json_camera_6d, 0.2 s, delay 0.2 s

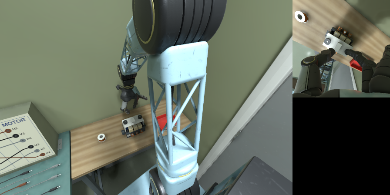R -100 72 831, 0 75 66, 59 -53 60, 38, tips 0 -32 176, 30 125 156, 0 29 178, -30 125 156. Camera 1648, 0 -75 -66
{"arm": {"position": [-0.100, 0.072, 0.831], "rotation": [-0.804, -0.396, 0.443, 0.594, -0.533, 0.602], "gripper": 0.038, "thumb": [0.000, -0.032, 0.176], "index": [0.030, 0.125, 0.156], "middle": [0.000, 0.029, 0.178], "ring": [-0.030, 0.125, 0.156]}}

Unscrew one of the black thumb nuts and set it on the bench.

{"arm": {"position": [-0.074, 0.084, 0.841], "rotation": [-0.289, -0.636, 0.716, 0.957, -0.191, 0.217], "gripper": 0.037, "thumb": [0.000, -0.032, 0.176], "index": [0.030, 0.125, 0.156], "middle": [0.000, 0.029, 0.179], "ring": [-0.030, 0.125, 0.156]}}
